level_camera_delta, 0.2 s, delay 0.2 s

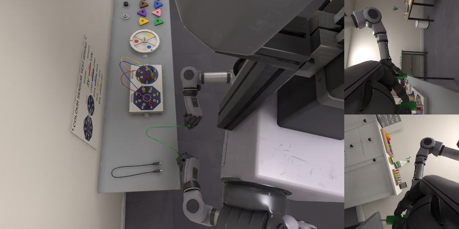R 119 855 295, -34 75 -57, 54 -34 -77, 0, tips 15 36 124, 21 58 126, 5 45 63, -12 43 57, -28 40 52. L 83 854 151, -54 62 57, -56 25 -79, 1, tips 15 -34 124, 21 -56 125, 5 -45 64, -12 -43 57, -28 -40 52. Base. Camera 1812, 5 92 38, 100 -6 0

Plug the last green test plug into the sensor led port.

R526501511491486523499t502508498i499492497m500500500r500500500l500500500 L499500500500500500499t501493498i500506498m500500500r500500500l500500500 B500500500
